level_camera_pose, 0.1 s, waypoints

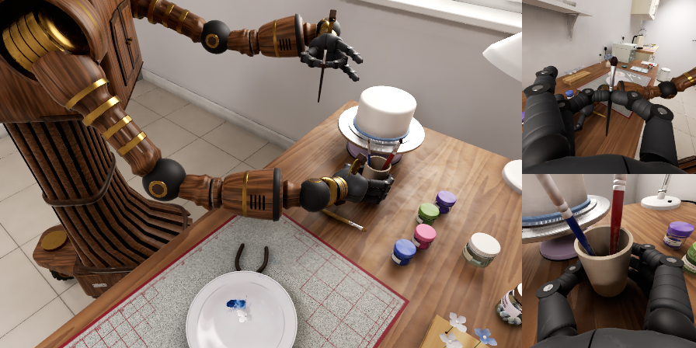R 307 623 677, 79 27 56, 58 0 -82, 58, tips 0 -41 145, 23 33 146, 0 34 147, -23 35 146. L 159 373 811, -18 0 -98, -98 0 18, 0, tips 0 12 129, 23 -79 145, 0 -6 130, -23 -79 145. Camera 668, 0 67 74, 100 -1 0
R577656419579527556558500418058t500500500i500500500m500500500r500500500 L540593453482500402402500518000t500500500i500500500m500500500r500500500

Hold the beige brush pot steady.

R573650419579527556558500418044t500511499i500494499m500493499r500493499 L540593453483501401401500517001t500496498m500504498
